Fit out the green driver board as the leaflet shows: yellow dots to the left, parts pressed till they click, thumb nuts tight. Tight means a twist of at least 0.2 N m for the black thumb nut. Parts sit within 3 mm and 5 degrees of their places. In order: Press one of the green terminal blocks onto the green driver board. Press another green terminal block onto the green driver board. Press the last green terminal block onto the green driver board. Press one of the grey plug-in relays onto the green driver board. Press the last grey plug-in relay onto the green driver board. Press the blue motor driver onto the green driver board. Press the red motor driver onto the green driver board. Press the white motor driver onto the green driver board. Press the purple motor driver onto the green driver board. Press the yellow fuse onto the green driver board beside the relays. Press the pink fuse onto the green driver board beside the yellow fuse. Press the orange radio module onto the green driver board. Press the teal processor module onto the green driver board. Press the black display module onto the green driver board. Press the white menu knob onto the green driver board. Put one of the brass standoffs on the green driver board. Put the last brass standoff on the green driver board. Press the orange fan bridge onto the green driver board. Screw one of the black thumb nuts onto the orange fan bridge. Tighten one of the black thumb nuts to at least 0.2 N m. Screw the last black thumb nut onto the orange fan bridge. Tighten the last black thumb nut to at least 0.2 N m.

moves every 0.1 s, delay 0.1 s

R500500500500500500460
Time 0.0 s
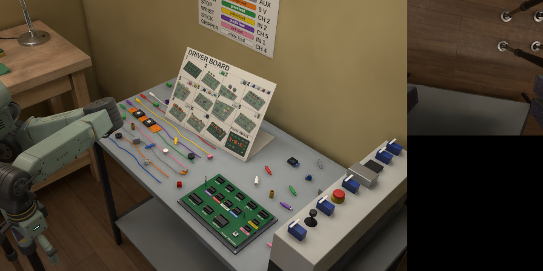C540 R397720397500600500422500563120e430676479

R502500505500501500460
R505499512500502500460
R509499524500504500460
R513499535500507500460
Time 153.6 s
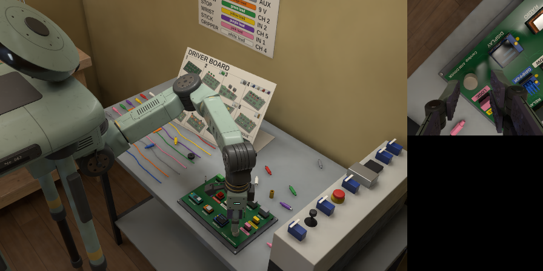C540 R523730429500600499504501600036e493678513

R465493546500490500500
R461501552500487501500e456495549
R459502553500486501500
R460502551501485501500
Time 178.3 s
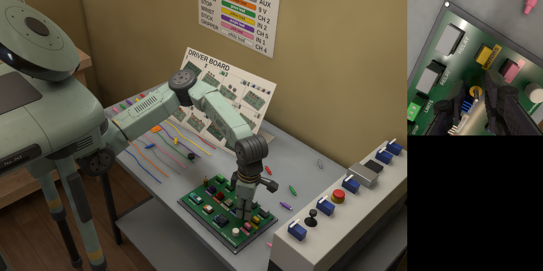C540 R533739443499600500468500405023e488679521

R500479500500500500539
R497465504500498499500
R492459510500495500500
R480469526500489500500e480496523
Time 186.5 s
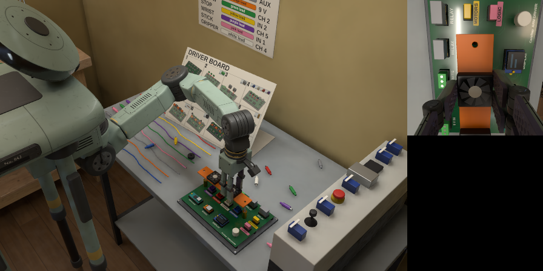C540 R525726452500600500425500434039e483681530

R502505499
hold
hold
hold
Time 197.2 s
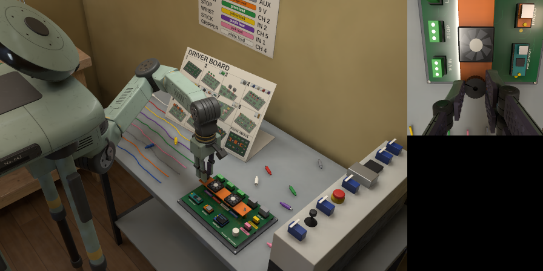C540 R504731477500600499418500443024e457686553

R500502499500557500500e501501500
R500502499500557500500e501501500
R500502499500557500500e501502500
R500502499500557500500e500500500
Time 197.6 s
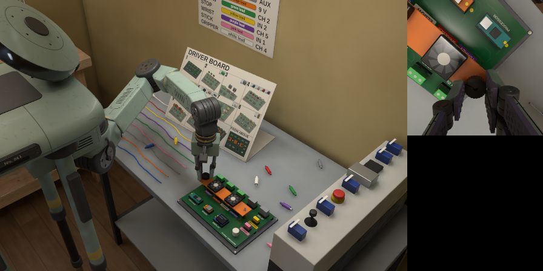C540 R504731477500600500402500521024e458686553

R500502499500558500500e502503500
R500502499500557500500e501501500
R500502499500557500500e501501500
R500502499500557500500e499497500
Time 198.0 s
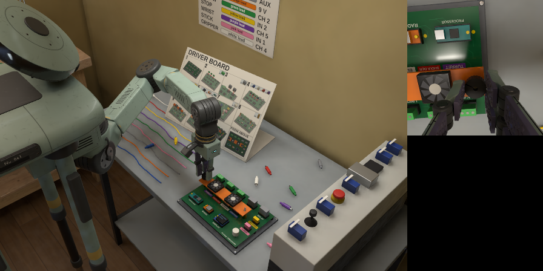C540 R504731476500600500450500586024e458686552

R500502499500557500500e501503501
R500502499500557500500e500500500
R500502499500556500500e502504500
R500502499500546500500
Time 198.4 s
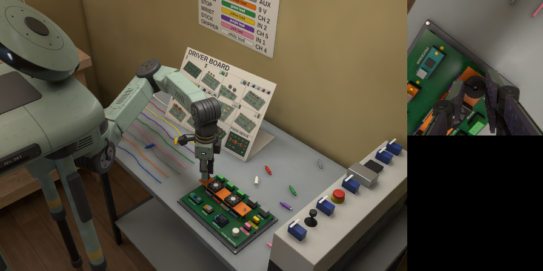C540 R504731477500600500530500595024e458686552

R500502499499533500500
R500502499499518500500
R500502499500507500500
hold
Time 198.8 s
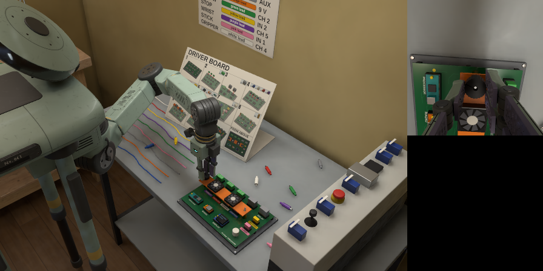C540 R504731477500600500572500570024e460690553

hold
R500502499500500500510
R500502499500500500509
hold
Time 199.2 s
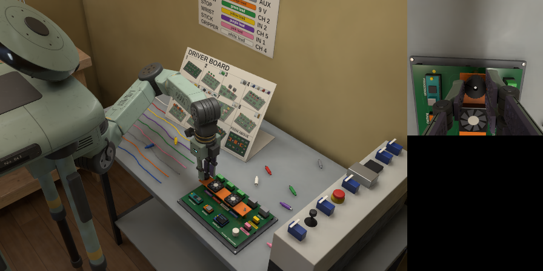C540 R504732476500600500573500569027e460690553

hold
R500499500500498500500
R500499500500489500500
R500498500500476500500
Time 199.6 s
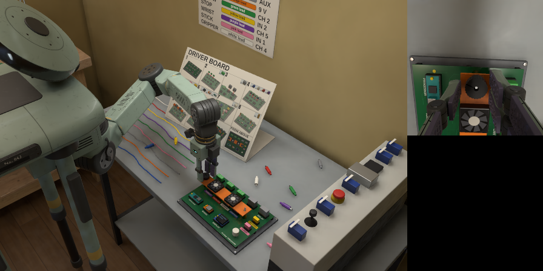C540 R504732476500600500572500569033e460690553

R500499501500462500500
R500500500500451500500e489476498
R500500500500446500500
R500499500500445500500
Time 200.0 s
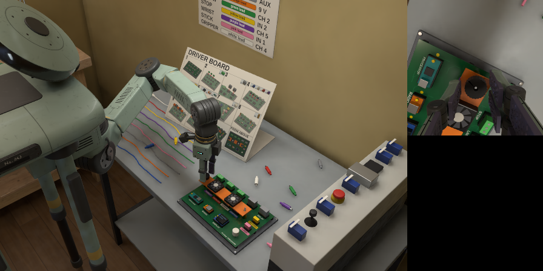C540 R504731476500600500528500596033e457683552

R500500500499444500500e494490499
R501500500499445499500e495493499
R501500500500446500500e498498501
R500500501500445500500e499499500
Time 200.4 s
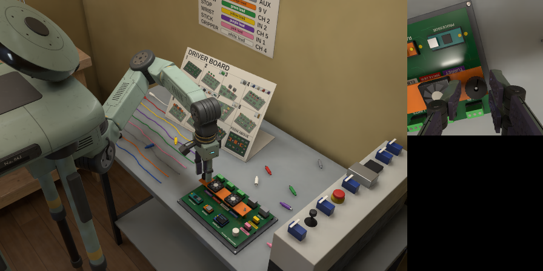C540 R504731476500600500448500586033e453676551

R500500500500445500500e500502501
R499500500500445500500e501504501
R500500500500445500500e501501500
R500500500500446500500e501502501
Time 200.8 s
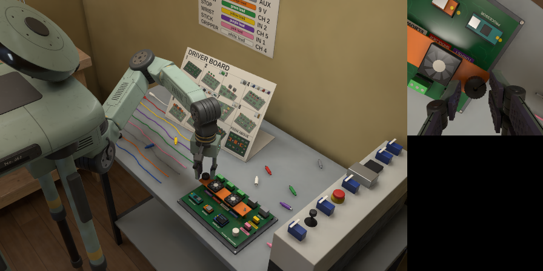C540 R504731476500600500402500520033e454677551

R500500500500445500500e498496499
R500500500500445500500e499499500
R500500501500445500500e499499500
R500500500500444500500e500501501
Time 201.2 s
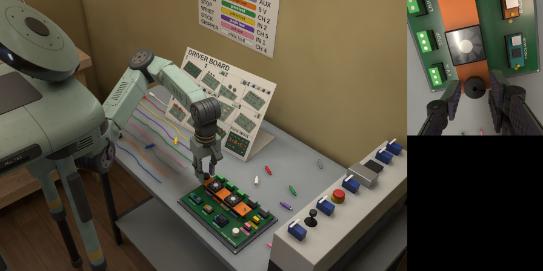C540 R504731476500600500418500443033e453676551

R500500500500445500500e501503501
R500500500500445500500e500500500
R500500500500444500500e501502501
R500500500500445500500e499497499
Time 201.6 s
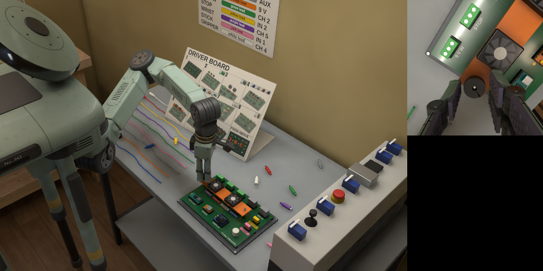C540 R504731476500600500486500401033e453676551

R500500500500446500500e500500500
R499500500500444500500e499498499
R500500500500444500500e500500500
R500500500500445500500e502503500
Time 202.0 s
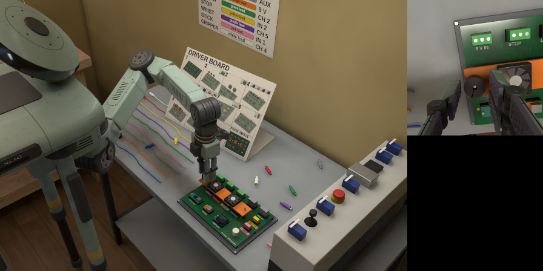C540 R504731476500600500564500423033e453676551

R500500500500445500500e501500500
R500501500500446500500
R500501500500456500500
R500500500500469500500e494487496
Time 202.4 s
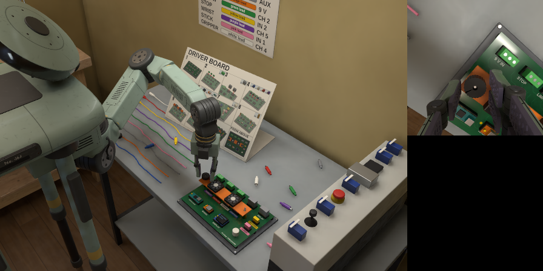C540 R504731477500600500600500493033e453674551

R500500500500483500500
hold
hold
R500500500500500500489
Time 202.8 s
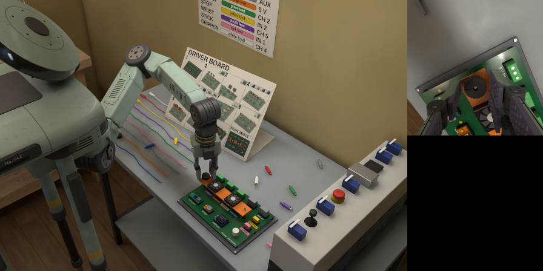C540 R504731476500600500597500522033e451670550

hold
hold
hold
R500500500500501500495
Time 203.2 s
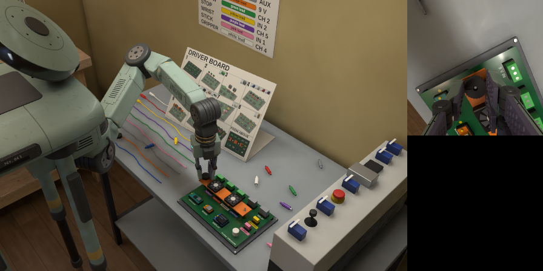C540 R504732477500600500597500523025e451670550

hold
R500500500500502500500
R500500500500511500500
R500500500500524500500
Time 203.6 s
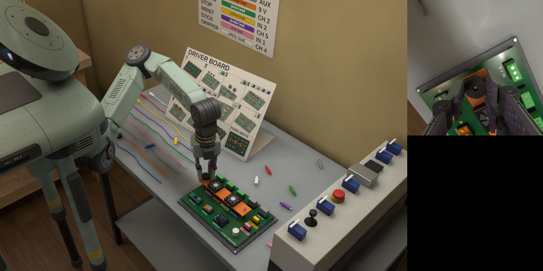C540 R504732477500600500598500521024e451670550

R500500500500539500500
R500500500500550500500e510526507
R500500500500555500500
R500500500500556500500
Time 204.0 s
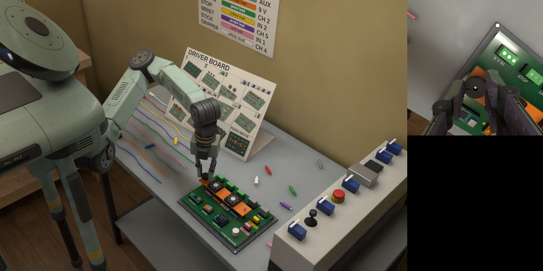C540 R504732477500600501595500468024e454678551

R500500500500557500500
R500500500500557501500e505510501
R500500500500557501500e503505500
R500500499500557500500e500500500
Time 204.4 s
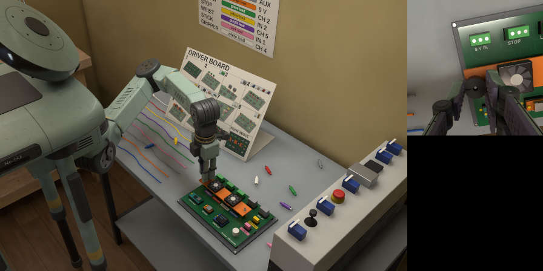C540 R504732477500600500531500405024e458686553

R500500499500556500500e498496500
R500500499500556500500e499498500
R500500499500556500500e500500500
R500500499500557500500e501502500
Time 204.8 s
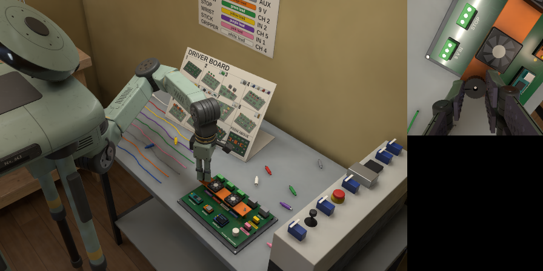C540 R504732477501600500459500409024e457686553

R500500499500557500500e501502500
R500500499500555500500e501502500
R500500499500556501500e500496499
R500500499500558501500e501500500
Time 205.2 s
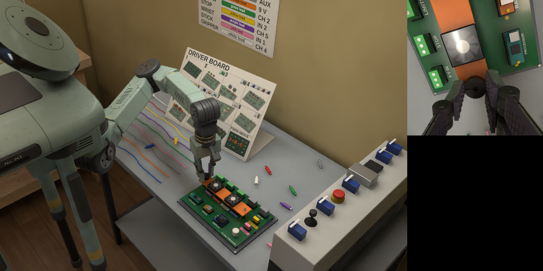C540 R504732477501600500405501468024e458686553

R500500499500557500500e500500500
R500500499500556500500e502504500
R500500499500555500500e500499500
R500500499500556501500e500498500
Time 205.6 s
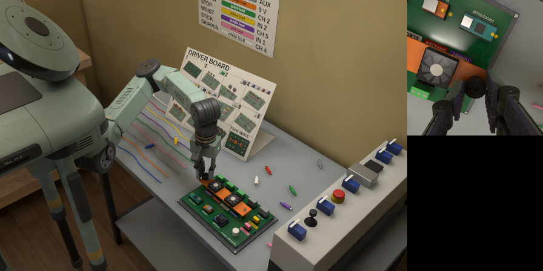C540 R504732477500600500414500551024e458687553

R499500499500556501500e499497500
R499500499500557500500e501502500
R499500499500556500500e500500500
R499500499500556500500e501502500
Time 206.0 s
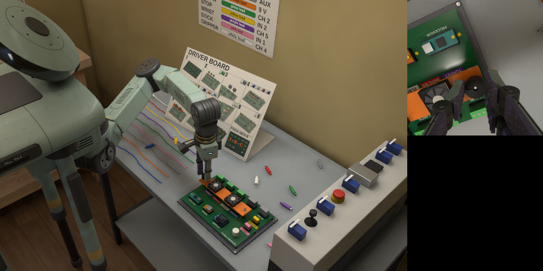C540 R504732477500600500480500598024e458686553

R499500499500556501500e501500500
R499500499500555501500
R499500499500545500500e506512500
R500500500500533500500
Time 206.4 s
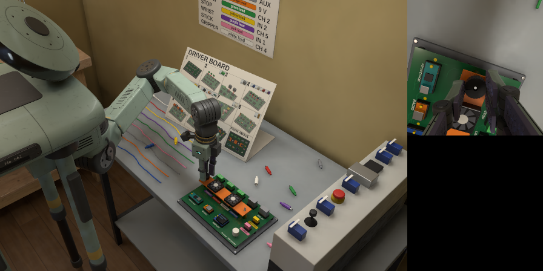C540 R504732476500600500558500581024e459688553

R500500499500517500500
R500500499500506500500
hold
hold
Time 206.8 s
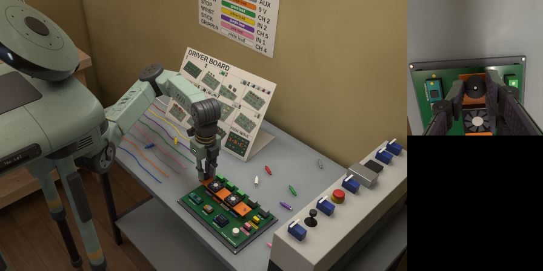C540 R504732476500600500580500560024e460691553

R500500499500500500510
R500500499500500500509
hold
hold
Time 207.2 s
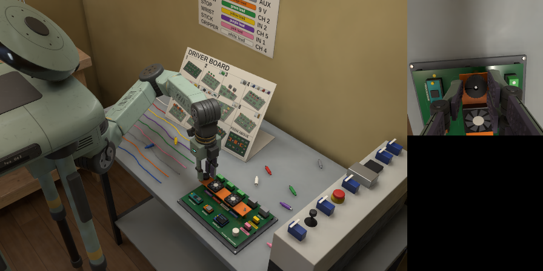C540 R504732476500600500580500559032e460691552

R500499501500493500500
R500498501500482500500
R500499500500468500500
R500500500500455500500
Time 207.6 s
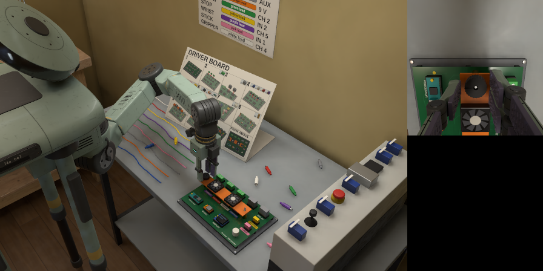C540 R504731476500600500573500569033e460689553

R500500500500447500500
R500499500500443500500e487472497
R500499500500444500500
R500500500499444500500e493490499
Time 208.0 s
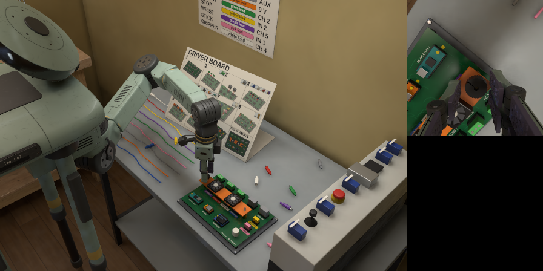C540 R504731476500600500507500600033e456680552

R500500500499443499500e495495500
R500500501500445500500e498500501
R500500501500444500500e500501500
R500500500500444500500e500500500
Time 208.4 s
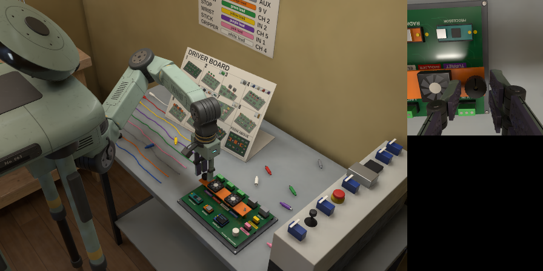C540 R504731476500600500431500572033e453676551

R500500500500444500500e501502500
R500500500500444500500e500500500
R500500500500445500500e501501500
R500500500500443500500e500501501
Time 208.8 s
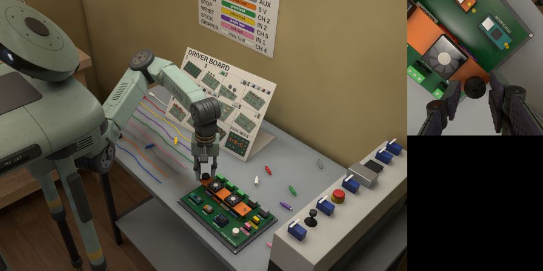C540 R504731476500600500400500497033e453676551

R500501500500444500500e500500500
R500500501500445500500e501502500
R500500500500445500500e500500500
R500500500500444500500e501501500
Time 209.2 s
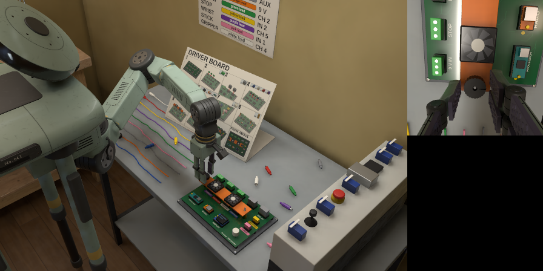C540 R504731477500600500436500424033e454676551

R500500500500443500500e498495499
R500500500500444500500e499498499
R499500500500444500500e500501500
R500500500500443500500e500500500
